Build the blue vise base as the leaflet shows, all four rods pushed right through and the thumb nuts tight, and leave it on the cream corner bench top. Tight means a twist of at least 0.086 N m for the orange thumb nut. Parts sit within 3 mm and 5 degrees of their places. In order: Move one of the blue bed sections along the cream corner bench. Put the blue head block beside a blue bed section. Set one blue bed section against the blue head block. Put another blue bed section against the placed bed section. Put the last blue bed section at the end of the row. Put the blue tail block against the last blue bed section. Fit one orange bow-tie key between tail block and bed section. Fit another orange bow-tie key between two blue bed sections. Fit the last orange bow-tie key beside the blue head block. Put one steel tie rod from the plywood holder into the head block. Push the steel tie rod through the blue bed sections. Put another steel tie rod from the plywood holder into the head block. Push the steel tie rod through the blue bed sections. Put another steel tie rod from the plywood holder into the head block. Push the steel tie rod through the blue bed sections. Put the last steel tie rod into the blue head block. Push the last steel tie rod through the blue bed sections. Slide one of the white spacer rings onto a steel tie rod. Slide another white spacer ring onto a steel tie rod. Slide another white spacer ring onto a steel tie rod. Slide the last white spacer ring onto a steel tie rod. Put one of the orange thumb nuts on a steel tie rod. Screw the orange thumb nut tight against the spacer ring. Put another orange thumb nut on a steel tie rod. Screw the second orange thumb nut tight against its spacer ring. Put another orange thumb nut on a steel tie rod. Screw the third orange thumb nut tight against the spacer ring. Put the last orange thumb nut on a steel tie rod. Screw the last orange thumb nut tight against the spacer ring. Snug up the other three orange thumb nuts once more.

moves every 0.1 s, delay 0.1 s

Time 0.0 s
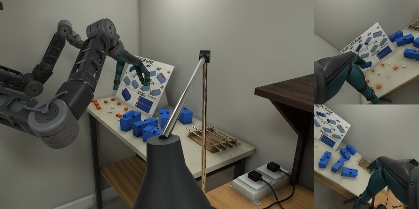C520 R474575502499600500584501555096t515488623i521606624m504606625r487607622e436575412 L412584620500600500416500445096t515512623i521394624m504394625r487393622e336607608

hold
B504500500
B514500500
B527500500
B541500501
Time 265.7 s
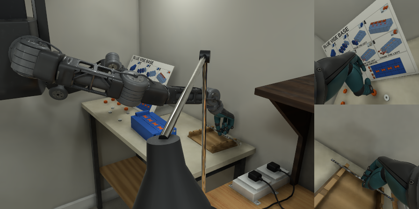C520 R572643543500600500587500550003t515537625i525554626m507555626r490541566e477574483 L464621626505600507445509417014t518473606i517432607m506457575r490460566e368615621

Rt501512496i498495498m499497498r500500497
Rt501514496i499494498m500495498
Rr500500497
Rt501512496i498493497r500500497
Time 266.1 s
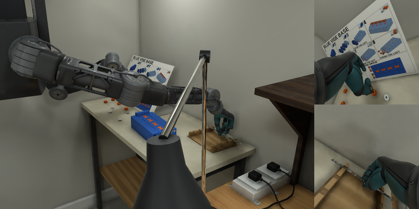C520 R572643543500600500587500550001t515539624i524555626m506555625r490541564e477574483 L464621626505600507445509417014t518473606i517432607m506457575r490460566e368615621

Rt501511496m499494497
Rr500500497
hold
Ri499493498r500501497
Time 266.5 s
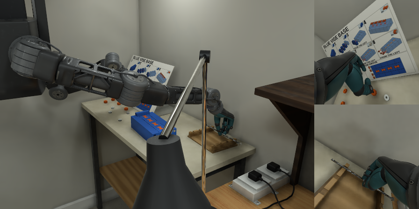C520 R572643543500600500587500550001t515539624i523554626m506555625r490541560e477574483 L464621626505600507445509417014t518473606i517432607m506457575r490460566e368615621

R500498500
R499487499
R497474497m500495498r500501498
R490467490498501499500e506488459
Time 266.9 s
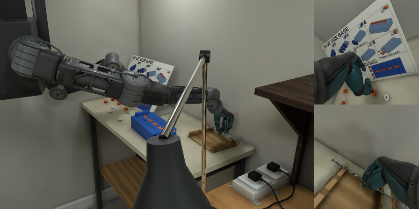C520 R572641543500600501587500550001t515538624i524554626m506555625r490542558e478573481 L464621626505600507445509417014t518473606i517432607m506457575r490460566e368615621

R481466484497502498500e504486448
R473469479497503498500
R465476473496503499500
R457485466495503499500
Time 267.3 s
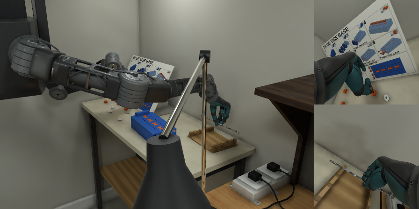C520 R565627537503600497588499548001t515538624i524554626m507555625r490542556e479568461 L464621626505600507445509417014t518473606i517432607m506457575r490460566e367615621

R450494460495504498500
R446499457495504498500
R444501456494504498500e477489448
R444500456494504498500e474486451
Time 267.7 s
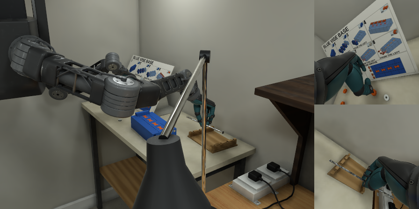C520 R545623521506599490590499543001t515538624i524554626m507555625r490542556e472566437 L464621626505600507445509417014t518473606i517432607m506457575r490460566e367615621

R445501456494505498500e472486455
R445502456494505498500e470485459
R448509461494504498500
R455515467495504498500
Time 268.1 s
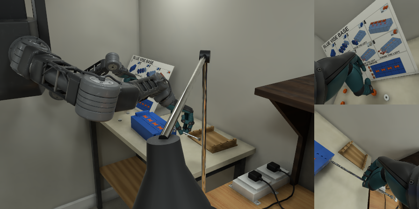C520 R521624502509598482593498537001t515538624i524554626m507555625r490542556e460560417 L464621626505600507445509417014t518473606i517432607m506457575r490460566e368616621

R470516484
R485511500
R495506506499500501500
hold
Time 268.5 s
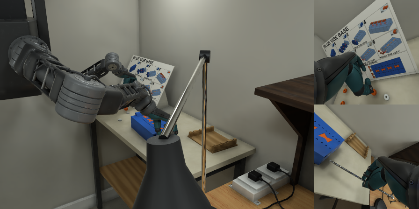C520 R507629494511597477594498534001t515538624i524554626m507555625r490542556e455559411 L464621626505600507445509417014t518473606i517432607m506457575r490460566e368615621

hold
hold
hold
hold
hold
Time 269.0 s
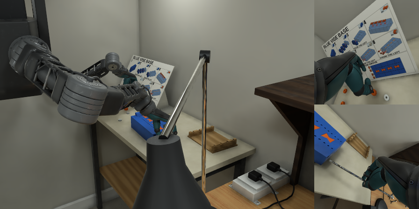C520 R507630495510597476594498534001t515538624i524554626m507555625r490542556e455559412 L464621626505600507445509417014t518473606i517432607m506457575r490460566e368615621

R498497504498504498500
R495495508497507496500
R493495510497506496500
R494496506497504498500
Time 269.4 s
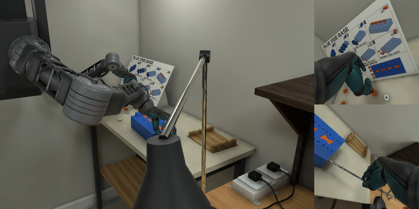C520 R506628497512595473596495527001t515538624i524554626m507555625r490542556e458561415 L464621626505600507445509417014t518473606i517432607m506457575r490460566e368615621

R496498504497502499500
R498499503497501499500
R498500502
hold
